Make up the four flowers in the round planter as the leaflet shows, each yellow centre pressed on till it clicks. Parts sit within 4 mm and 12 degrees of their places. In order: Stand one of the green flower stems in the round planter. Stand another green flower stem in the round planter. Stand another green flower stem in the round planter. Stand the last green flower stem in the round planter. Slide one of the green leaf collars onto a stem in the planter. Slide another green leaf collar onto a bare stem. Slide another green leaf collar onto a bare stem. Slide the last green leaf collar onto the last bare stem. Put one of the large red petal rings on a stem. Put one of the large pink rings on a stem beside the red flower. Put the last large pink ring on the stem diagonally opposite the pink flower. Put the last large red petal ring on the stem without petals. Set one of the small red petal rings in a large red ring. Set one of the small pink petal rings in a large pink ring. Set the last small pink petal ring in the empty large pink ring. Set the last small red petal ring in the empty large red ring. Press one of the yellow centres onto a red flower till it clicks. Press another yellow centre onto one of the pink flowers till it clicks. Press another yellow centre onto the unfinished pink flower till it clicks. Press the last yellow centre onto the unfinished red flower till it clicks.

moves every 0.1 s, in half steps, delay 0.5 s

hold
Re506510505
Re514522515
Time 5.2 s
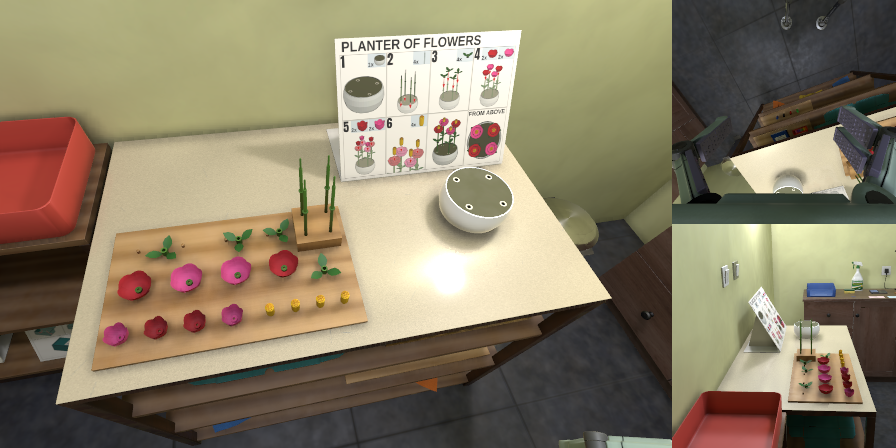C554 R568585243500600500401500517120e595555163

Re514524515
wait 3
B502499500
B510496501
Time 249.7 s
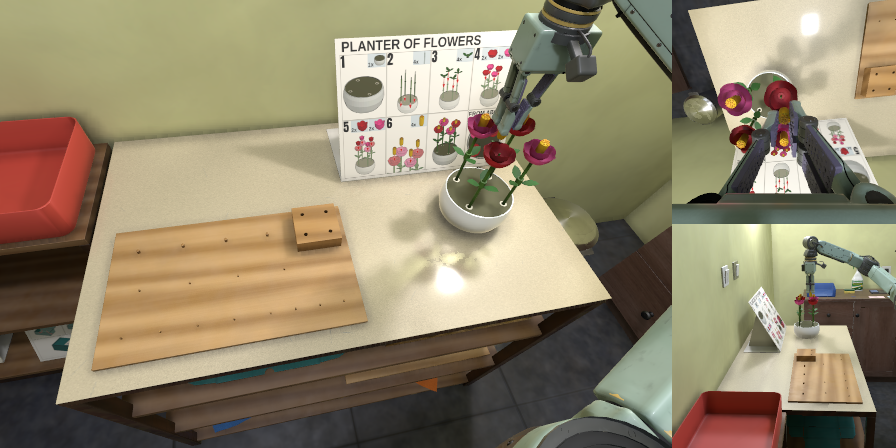C554 R575587363500600500400500491013e614560289

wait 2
R502504489
R503510480498500501500
R503512480
R502512486
R501514492
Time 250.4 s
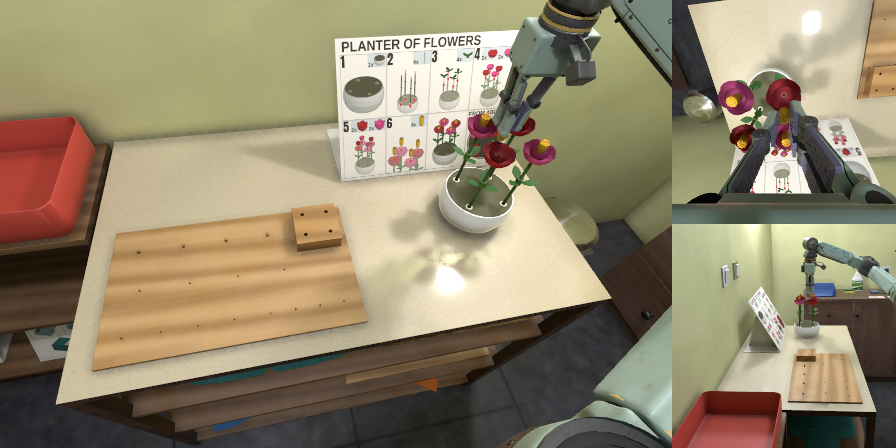C554 R576588363500600500400500490013e615561289

R500514497
R500514500
R501512502
R500508500
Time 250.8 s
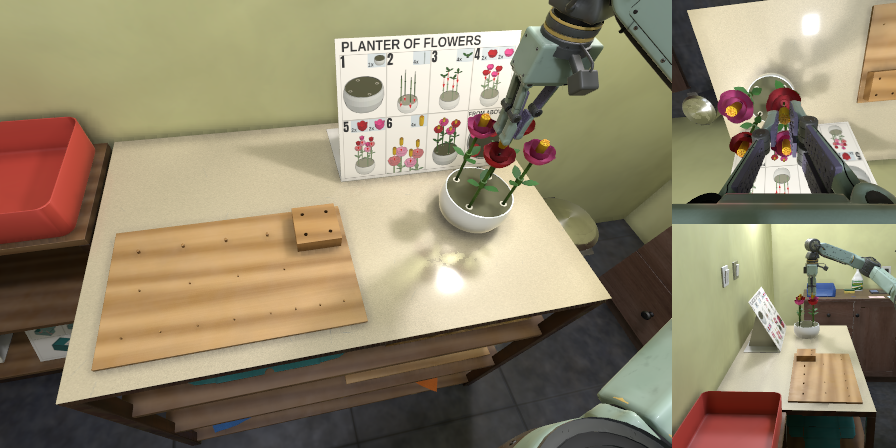C554 R576590360500600500400500490013e617562287

hold
R500500500
hold
hold
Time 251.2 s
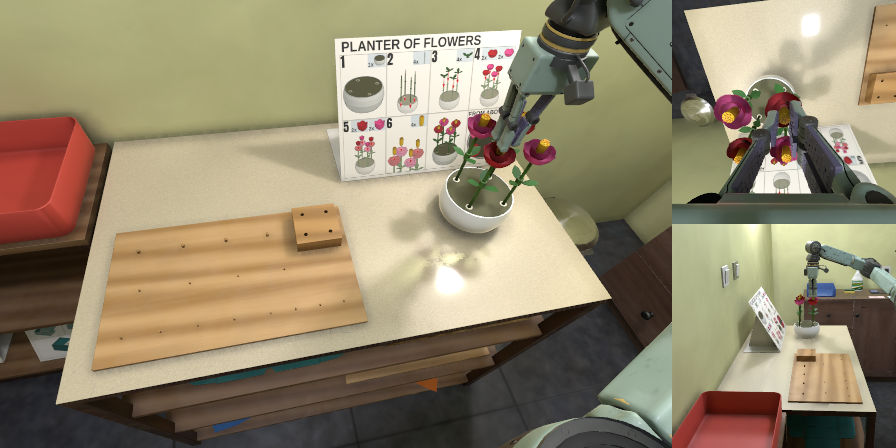C554 R576593359499600500400499490013e618564286

hold
R500506500
R500514500
R500516500
R500514500
R501516502
R501520502
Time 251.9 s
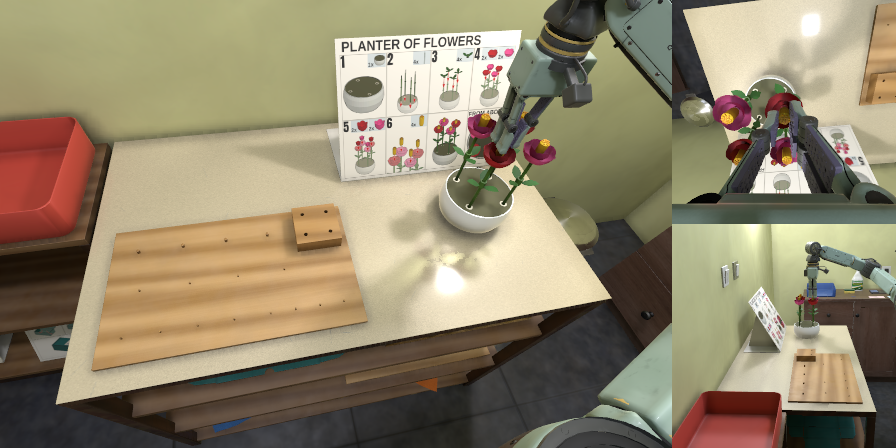C554 R576594359499600500400499490013e618564286

hold
R501516502
R501508502
R501498502
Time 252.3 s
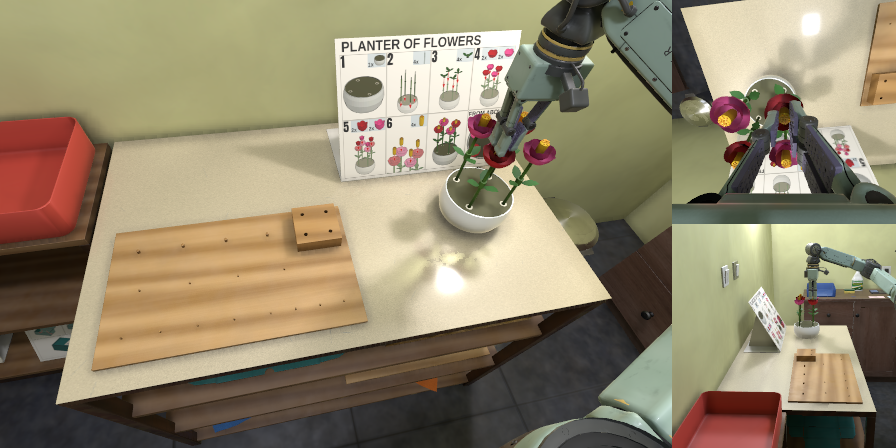C554 R576595359500600500400500490013e619565286

R500494500
R500490500
hold
hold
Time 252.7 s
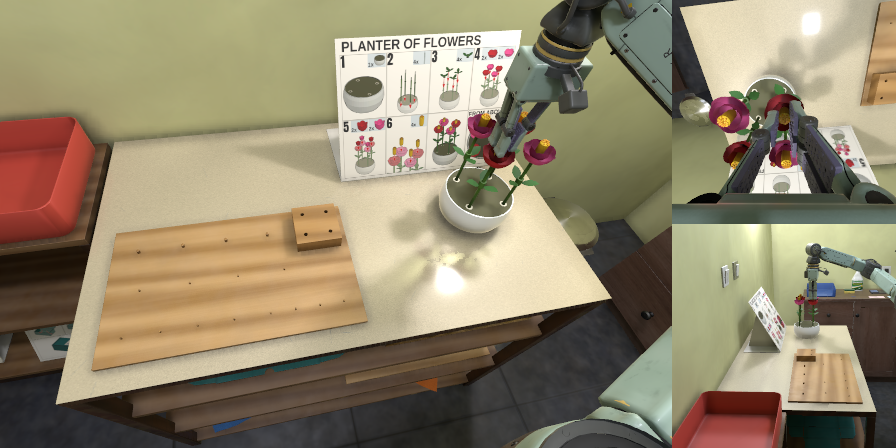C554 R576595359500600500400500490013e619565286

hold
R500504500
R500508500
R500508500
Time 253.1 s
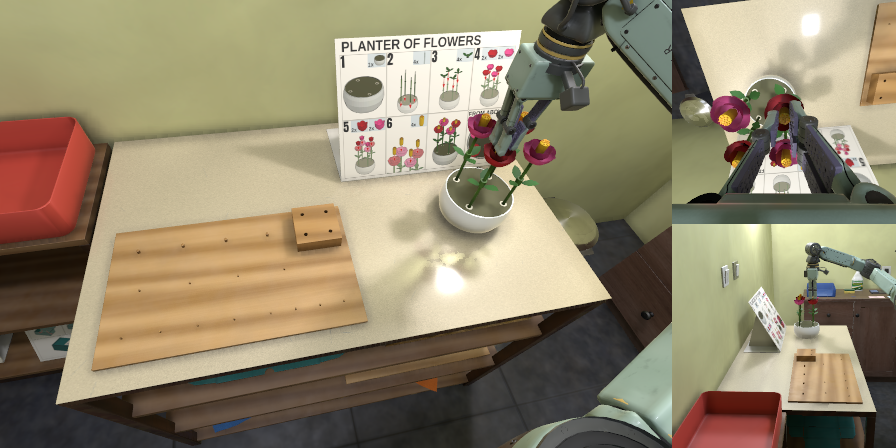C554 R576594359499600500400499490013e618565286

R500506500
hold
hold
R500500500500500500540
